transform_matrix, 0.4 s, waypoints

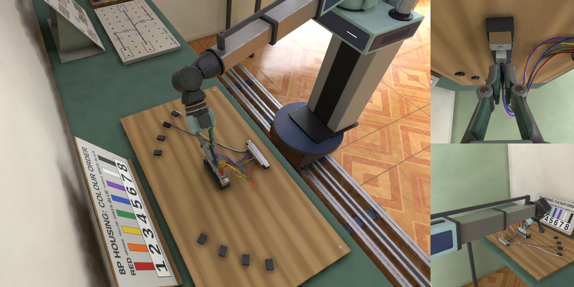R 864 330 67, -1 64 -77, -100 0 0, 5. Camera 1098 769 747, -30 -54 -78, -88 47 1
matrix: 0.002 -1.000 -0.005 0.864 -0.767 -0.005 0.642 0.330 -0.642 0.003 -0.767 0.067; gripper: 0.005

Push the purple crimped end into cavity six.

matrix: 0.006 -1.000 0.000 0.865 -0.767 -0.005 0.642 0.331 -0.642 -0.004 -0.767 0.068; gripper: 0.020
